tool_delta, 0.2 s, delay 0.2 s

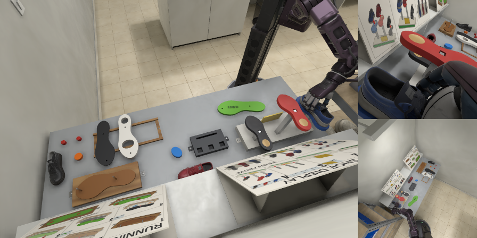R 543 655 455, 10 94 -32, -95 0 -31, 43, tips 13 9 105, 17 63 106, 3 65 106, -11 66 102, -23 72 92. Base. Camera 1640, -4 84 54, 100 4 0

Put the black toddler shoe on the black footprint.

R500500500500500500518t500493500i500513500m500511500r500509500l500504499 B500500500
